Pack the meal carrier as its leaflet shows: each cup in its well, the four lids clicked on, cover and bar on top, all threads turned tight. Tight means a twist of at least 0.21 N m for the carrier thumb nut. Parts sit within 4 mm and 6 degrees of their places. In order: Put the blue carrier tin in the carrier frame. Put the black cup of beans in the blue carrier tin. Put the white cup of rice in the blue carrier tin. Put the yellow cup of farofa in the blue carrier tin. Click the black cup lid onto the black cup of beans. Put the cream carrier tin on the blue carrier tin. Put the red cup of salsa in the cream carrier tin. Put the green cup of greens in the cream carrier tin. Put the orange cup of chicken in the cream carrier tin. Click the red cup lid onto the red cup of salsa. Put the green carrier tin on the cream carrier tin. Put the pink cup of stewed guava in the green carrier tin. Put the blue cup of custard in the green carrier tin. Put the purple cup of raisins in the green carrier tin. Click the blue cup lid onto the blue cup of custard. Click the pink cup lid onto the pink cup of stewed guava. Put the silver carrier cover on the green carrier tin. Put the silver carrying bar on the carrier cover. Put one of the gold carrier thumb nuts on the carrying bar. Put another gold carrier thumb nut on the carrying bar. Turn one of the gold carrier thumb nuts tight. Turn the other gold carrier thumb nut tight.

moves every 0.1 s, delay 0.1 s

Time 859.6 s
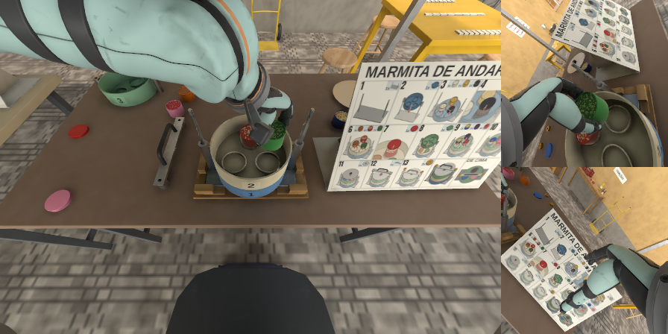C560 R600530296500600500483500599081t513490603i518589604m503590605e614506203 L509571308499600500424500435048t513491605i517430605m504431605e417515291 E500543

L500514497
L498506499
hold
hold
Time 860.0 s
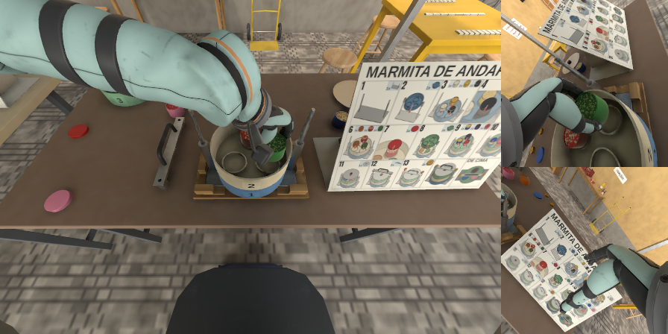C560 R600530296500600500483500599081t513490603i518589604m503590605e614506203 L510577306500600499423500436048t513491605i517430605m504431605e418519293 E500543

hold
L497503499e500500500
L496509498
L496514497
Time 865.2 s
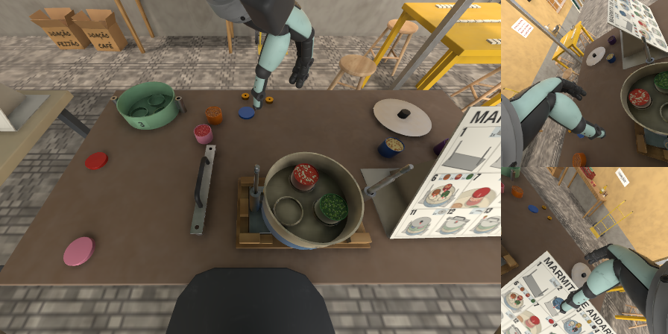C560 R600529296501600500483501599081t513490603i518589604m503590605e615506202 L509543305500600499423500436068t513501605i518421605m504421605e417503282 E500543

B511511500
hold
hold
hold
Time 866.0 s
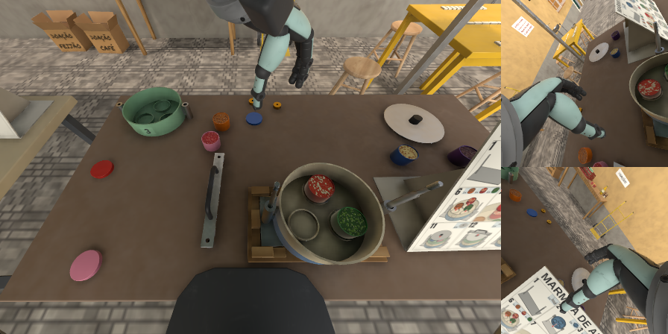C560 R600530296500600500483501599081t513490603i518589604m503590605e614506203 L508544306500600500423500436068t513501605i518421605m504421605e416503283 E500543

hold
hold
L498498500
L496494503500501500500
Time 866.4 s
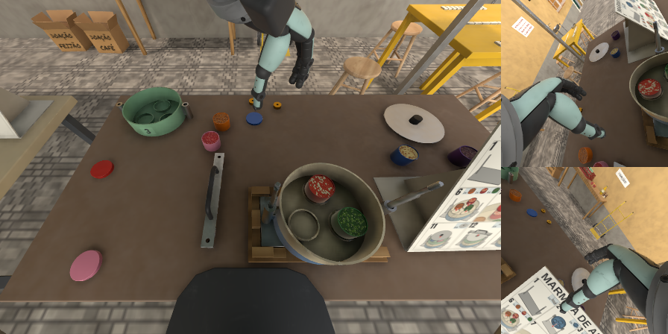C560 R600530296500600500483500599081t513490603i518589604m503590605e614506203 L508543306500600500423500436068t513501605i518421605m504421605e416503283 E500543

L494491506500502500500
L487500517500504500500
L479513527500506500500
L475523533500507499500
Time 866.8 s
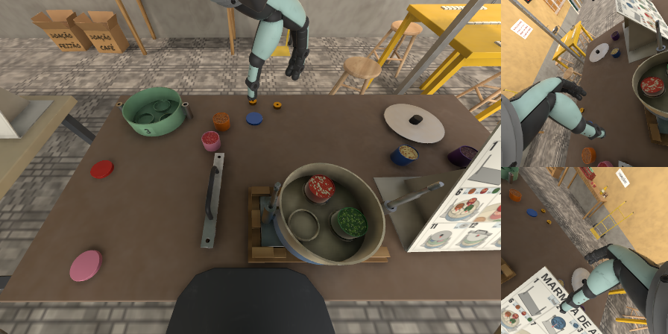C560 R600530296500600500483500599081t513490603i518589604m503590605e614506204 L506542310499600500421499439068t513501605i518421605m504421605e414505284 E500543

L474529534501507500500
L475532534501506500500
L476533532500506500500
L476534532500506500500
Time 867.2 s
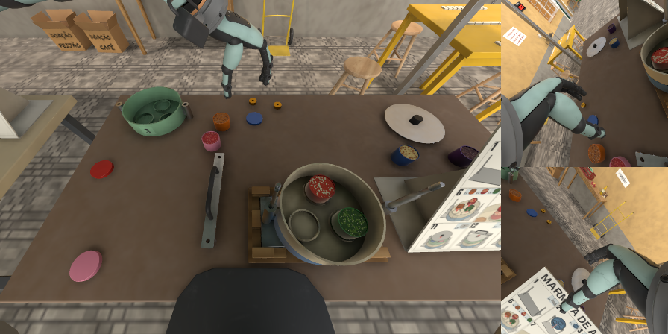C560 R600530296500600500483500599081t513490603i518589604m503590605e614506203 L495555325500600500415500447068t513501605i518421605m504421605e407519288 E500543

L476534532501505500500
L476535532501505500500
L477535531501506500500
L478536530500507500500
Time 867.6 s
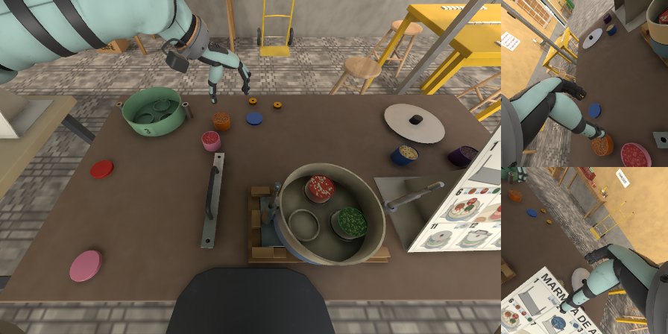C560 R600530296500600500483500599081t513490603i518589604m503590605e614506203 L485571340500600500411500455068t513501605i518421605m504421605e403533290 E500543

L478537529500507500500
L481537525501505500500e506525505
L485535519501503500500
L491526511501502500500
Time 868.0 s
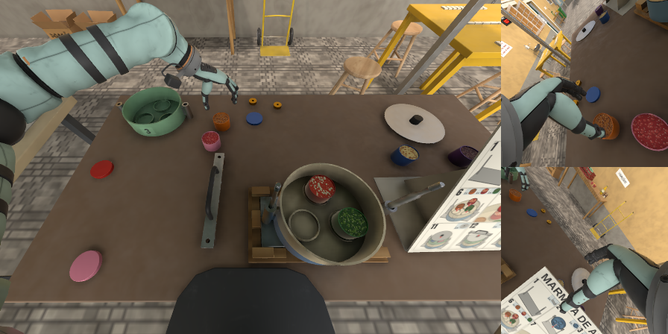C560 R600530296500600500483500599081t513490603i518589604m503590605e614506203 L476588353500600499407500464068t513501605i518421605m504421605e404545293 E500543

L496517504
L499507500501501501500
hold
hold
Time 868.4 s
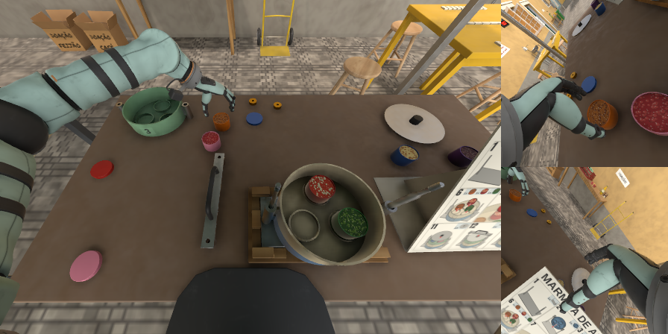C560 R600530296500600500483500599081t513490603i518589604m503590605e614506203 L474597356500600500406500466068t513501605i518421605m504421605e406551293 E500543

L499498499
hold
L499501499t500499500i500501500m500501500
L500506499t500492501i500505501m500503500
L500513499t500498500i500501500m500501500
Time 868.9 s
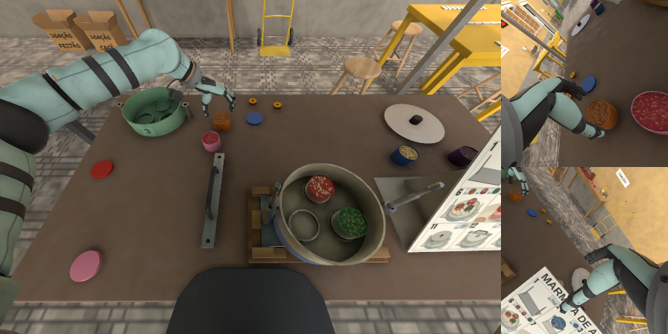C560 R600530296500600500483500599081t513490603i518589604m503590605e614506203 L473597356500600500406500466068t513501605i518421605m504421605e406551293 E500543

L499519500t500492500i500505500m500503500
L499519500t500502499i500499499m500499500
L500513499m500499500
L500507498i500497500m500499500
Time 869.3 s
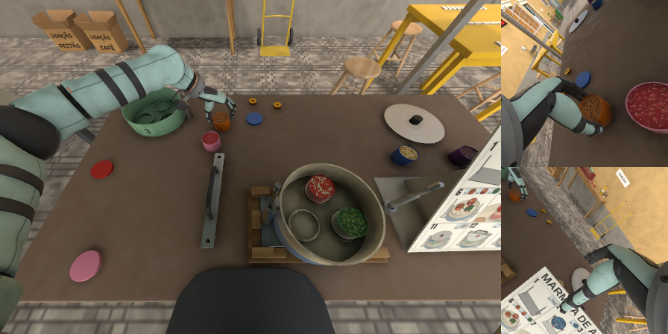C560 R600530296500600500483500599081t513490603i518589604m503590605e614506203 L474605357500600500406500466058t513495605i518425605m504423605e406555294 E500543

hold
hold
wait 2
Lt500496500i500502500m500503500
Lt500493500i500508500m500508500
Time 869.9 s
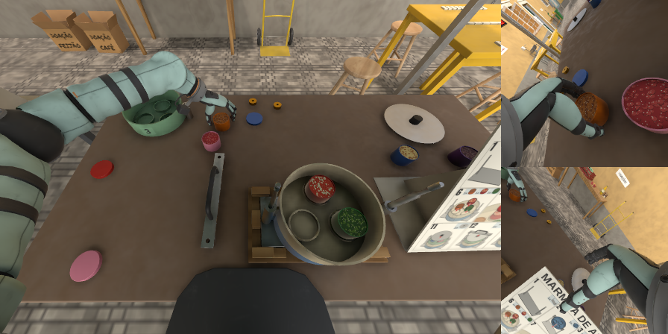C560 R600530296500600500483500599081t513490603i518589604m503590605e614506203 L474607357500600500406500466064t512499604i518422605m504422605e406557293 E500543

Li500510500m500510500
Lt500494500i500504500m500505500
Lt500495500i500504500m500504500
Li500502500m500500499
Lt501492500i500505500m500502500
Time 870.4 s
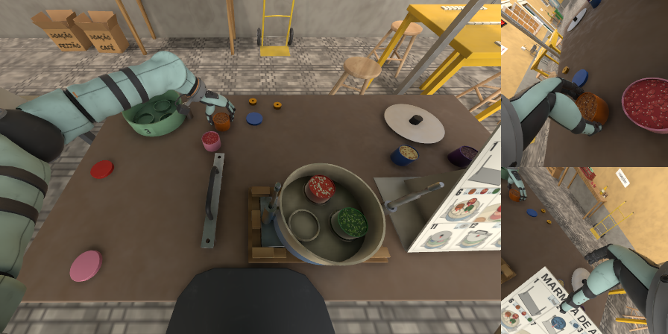C560 R600530296500600500483500599081t513490603i518589604m503590605e614506203 L474607357500600500406500466049t513492604i518430606m504430605e406556293 E500543

Lt501488499i500507499m500503499
hold
L499498499t500488499i500509499m500505499
L499496499
L499492499
L500487498t501488499
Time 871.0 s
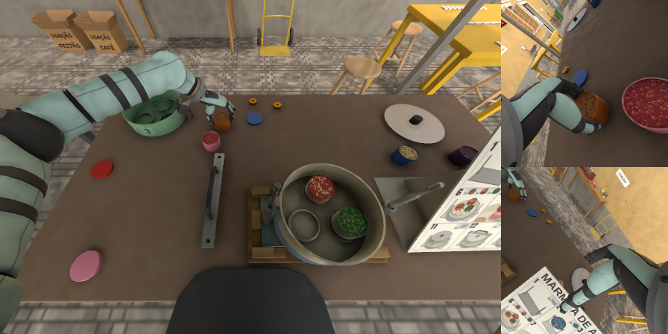C560 R600530296500600500483500599081t513490603i518589604m503590605e614506203 L474607357500600500406500466048t513491604i518430605m504431605e406556293 E500543

L503477493500503499500
L506468487500507500500
L510470480500510500500
L514475474500512500500e499487500
